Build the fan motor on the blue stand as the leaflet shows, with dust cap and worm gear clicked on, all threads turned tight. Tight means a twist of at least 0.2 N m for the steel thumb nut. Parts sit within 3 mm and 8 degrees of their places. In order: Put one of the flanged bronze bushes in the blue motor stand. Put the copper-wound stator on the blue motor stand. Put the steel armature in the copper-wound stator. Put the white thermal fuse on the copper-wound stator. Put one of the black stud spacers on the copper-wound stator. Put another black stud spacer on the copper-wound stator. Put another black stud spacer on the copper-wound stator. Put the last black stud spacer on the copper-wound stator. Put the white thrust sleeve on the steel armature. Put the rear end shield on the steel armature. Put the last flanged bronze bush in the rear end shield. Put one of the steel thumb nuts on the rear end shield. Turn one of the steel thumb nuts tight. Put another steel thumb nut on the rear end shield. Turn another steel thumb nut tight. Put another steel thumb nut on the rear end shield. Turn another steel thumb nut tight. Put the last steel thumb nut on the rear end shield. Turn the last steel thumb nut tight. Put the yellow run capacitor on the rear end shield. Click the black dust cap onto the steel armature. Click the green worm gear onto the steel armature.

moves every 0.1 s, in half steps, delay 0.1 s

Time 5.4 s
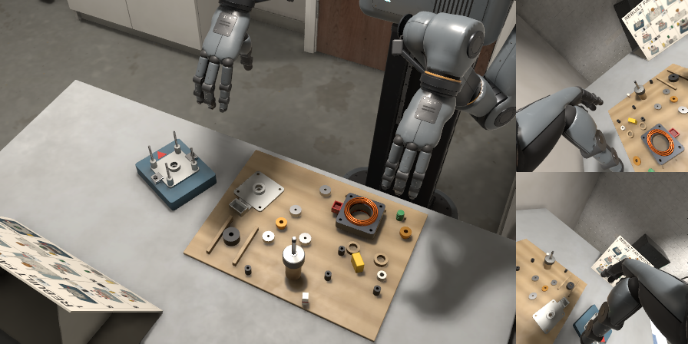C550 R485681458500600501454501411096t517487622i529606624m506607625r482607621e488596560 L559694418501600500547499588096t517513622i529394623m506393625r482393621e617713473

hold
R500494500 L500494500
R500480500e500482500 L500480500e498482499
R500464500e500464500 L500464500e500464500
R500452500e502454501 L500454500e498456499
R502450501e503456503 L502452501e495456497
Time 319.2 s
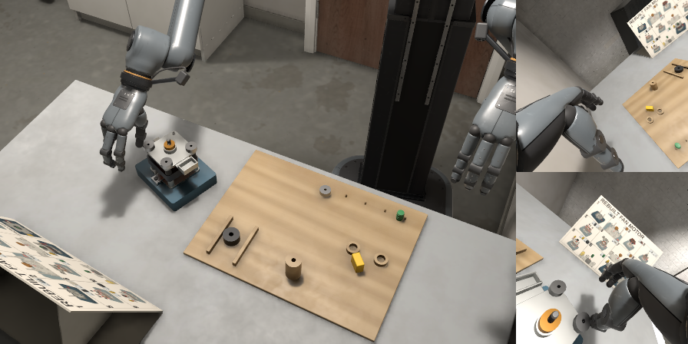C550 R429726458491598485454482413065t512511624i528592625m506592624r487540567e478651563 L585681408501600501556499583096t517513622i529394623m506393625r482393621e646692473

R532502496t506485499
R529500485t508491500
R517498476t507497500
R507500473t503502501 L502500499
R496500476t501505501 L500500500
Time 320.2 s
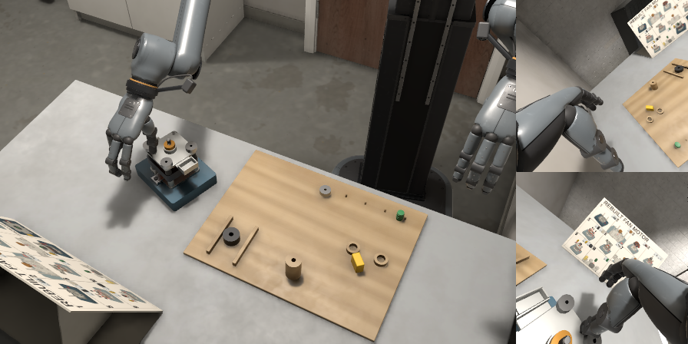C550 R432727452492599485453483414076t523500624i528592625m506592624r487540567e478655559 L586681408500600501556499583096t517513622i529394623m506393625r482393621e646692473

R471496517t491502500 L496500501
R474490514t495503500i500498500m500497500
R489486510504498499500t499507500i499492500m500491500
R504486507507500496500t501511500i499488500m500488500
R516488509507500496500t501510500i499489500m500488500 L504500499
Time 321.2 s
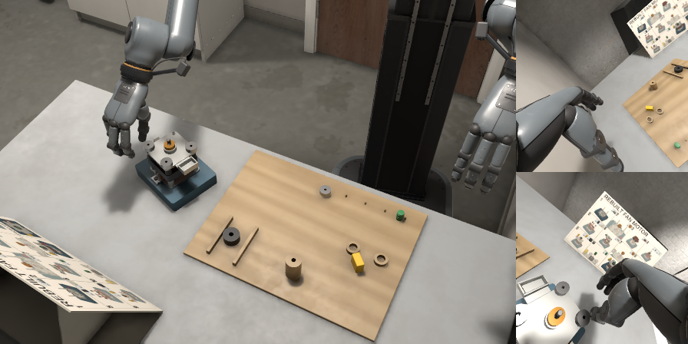C550 R432722460496600494452493412035t517521624i526573625m506573624r487540567e474640561 L586680409500600501556499583096t517513622i529394623m506393625r482393621e646693473

R523506523509498496500t500502500i500497500m500498500r500501500e500480508
R519510522507500496500t501507499i500495499m500496499r500500498e500482506
R513512514505500497500t500501500i500499500m500499500r500499500e499492502
R505512503t500505499i500497500m500497500r500499500e501506498
Rt499497501i500502501m500501501r500500502
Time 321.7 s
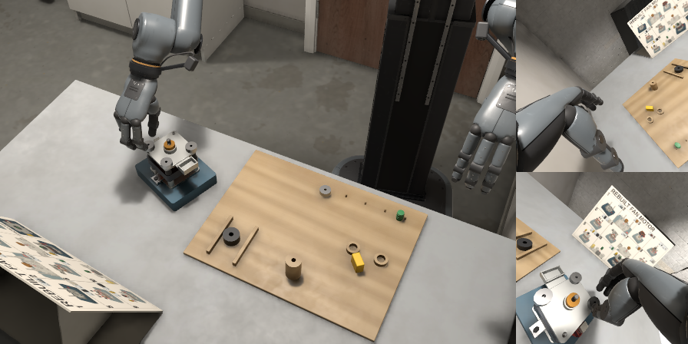C550 R437724465500600500453500412024t517527623i525568624m506569624r487540565e474635563 L586681409500600501556499583096t517513622i529394623m506393625r482393621e646693473

R500504500
hold
Rt500498500
hold
R498504499
R496512499
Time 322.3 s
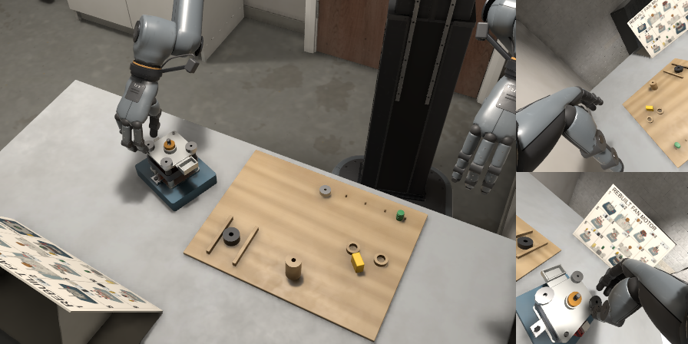C550 R437725465500600500453500412028t517524624i526569625m506569625r487540567e475637563 L586681409501600501556499583096t517513622i529394623m506393625r482393621e646692474

R498518499
R500518500
R499510502
R499504502
R500500500
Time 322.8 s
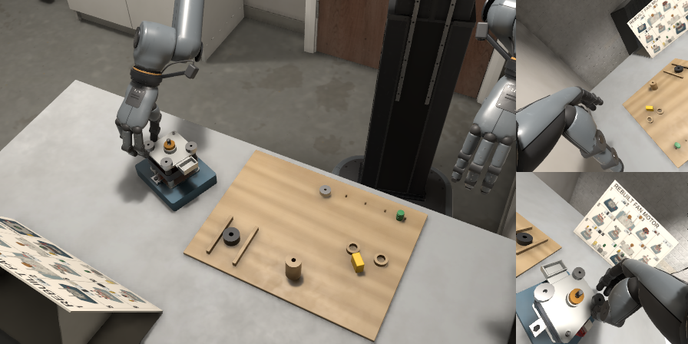C550 R436729465500600500453500412029t517524624i526569625m506569625r487540567e475640562 L586681409501600501556499583096t517513622i529394623m506393625r482393621e646692474

Rt500503500i500496500m500497500
Rt500505500i499494500m500495500
Rt500505500i499493500m500495500
Rt501500500i499494500m500495500
Rt501503499i500498499m500499499
Rt501512497i500494498m500496498r500500498
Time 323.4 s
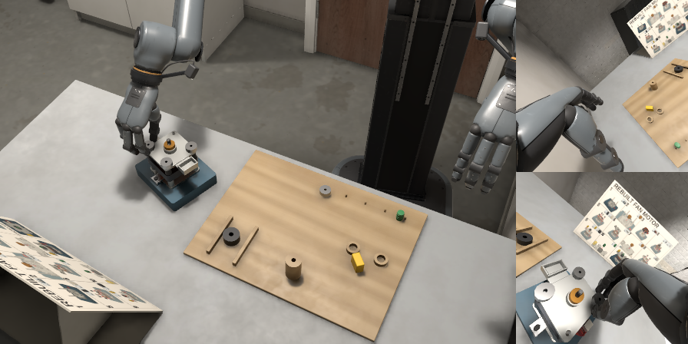C550 R436729465500600500453500412021t516526624i525563625m506564625r487540567e475640562 L586680409500600501556499583096t517513622i529394623m506393625r482393621e646692474

Rt502520495i499492497m500494497r500500497
Rt501516496i499493498m500496498r500500497
Rt502517495i499492497m500496498r500500497
Rt503518495i499491497m500495498r500500497
R499498498500506500500t503520494i499489497m500494498r500500497
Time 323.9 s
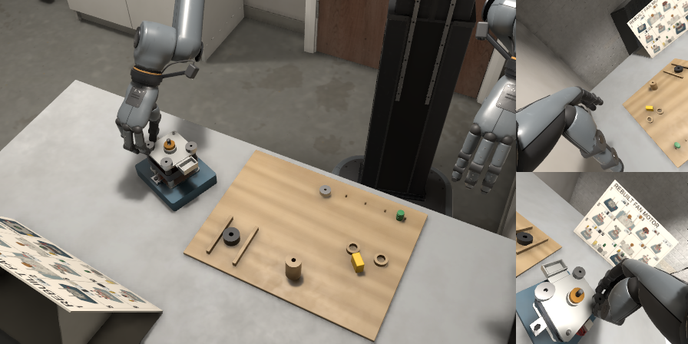C550 R436729466500600500453500412017t516528623i525562625m506561623r487540563e475640562 L586680409500600501556499583096t517513622i529394623m506393625r482393621e646692474

R501500498500534500500t503522492i499488496m500493497r500500497
R501500498500560500500t504523492r500500497
R500498500500560500500
R501500498499546502500r500501498
R501500498499540502500
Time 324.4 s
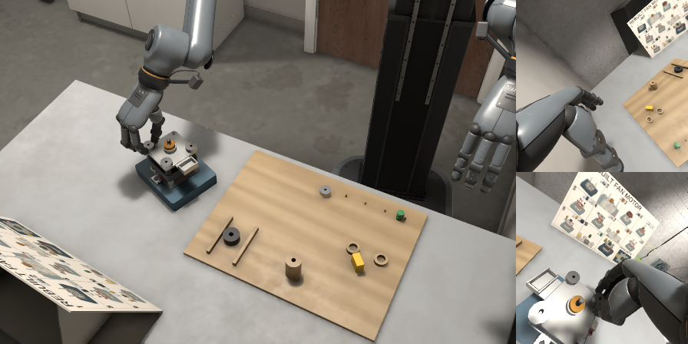C550 R436729466500600501427501432016t516529623i525562625m506561623r487540559e479652564 L586680409501600501556499583096t517513622i529394623m506393625r482393621e646692474

R501498498500538500500
R501500498500536500500r500501499e504526485
R501500498500542500500
R501500498500568500500
R500500500500596500500
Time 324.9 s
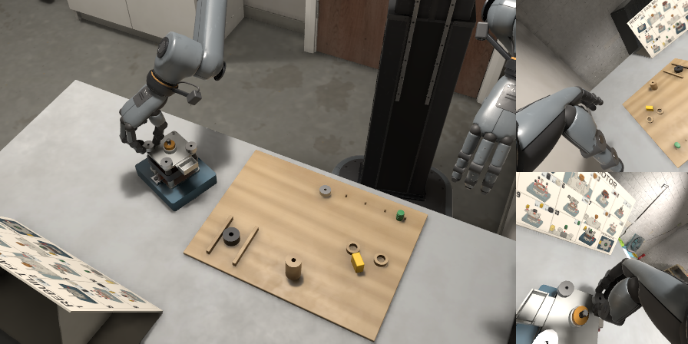C550 R436729466500600500407500463016t516529623i525562625m506561623r487542557e482662561 L586681409501600501556499583096t517513622i529394623m506393625r482393621e646693473

R500500500502608501500e516564409
R501500498502608501500
R502500499502584501500
R502500499502552501500t503517495i499490497m500494498
R502500499502526501500t501505499i500496499m500498499
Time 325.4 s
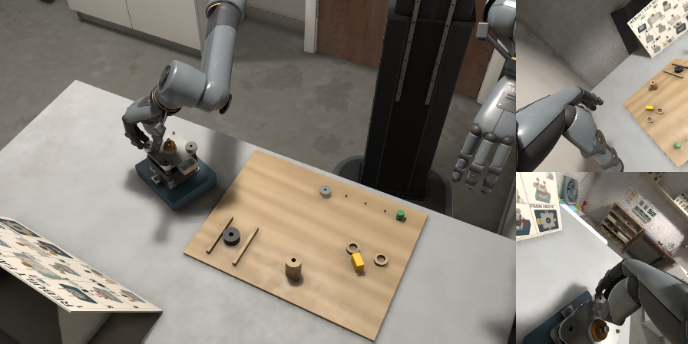C550 R436729465500600500412500548016t516529623i525563625m506561623r487542557e487677540 L586681408500600501556499583096t517513622i529394623m506393625r482393621e646692473

Rt500499500i500500499m500500499
Rt500498500i500501500m500501500
Rt500498500i500501500m500501500
Rt500498500i500502500m500502500
R500500500t500498500
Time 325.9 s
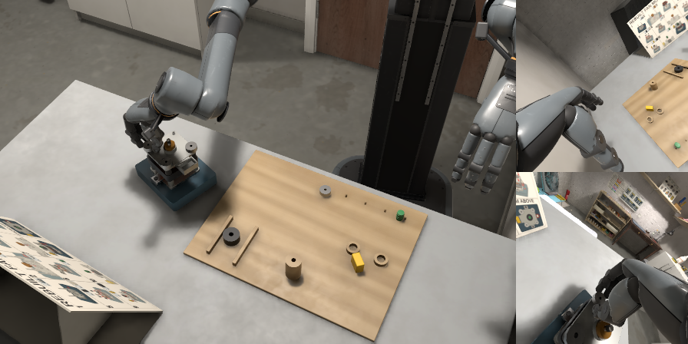C550 R436729465500600500418500557020t515527623i525565625m506563623r487542557e488678536 L586681409501600501556499583096t517513622i529394623m506393625r482393621e646693473

hold
R499500502500494500500
R499498502500468500500
R498496501500436500500i500501500e480468567
R498496501498410499500t501500500i500502500m500501501r500499505
R500498500498396499500m500502501r500498506
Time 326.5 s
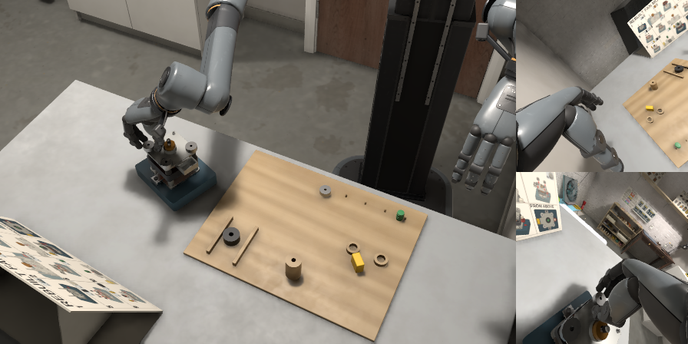C550 R436729465500600501407500536024t515525623i525567625m506565623r487542557e486675543 L586681408500600501556499583096t517513622i529394623m506393625r482393621e646693473

R500498500498390499500m500502501r500498506e483426588
R501498498500388500500r500499504
R501498498500388500500m500501500r500500503
R501498498499394498500t501502501i500497500m500498501r500500503e470398527
R499498498499418498500t501504501i499495500m500496501
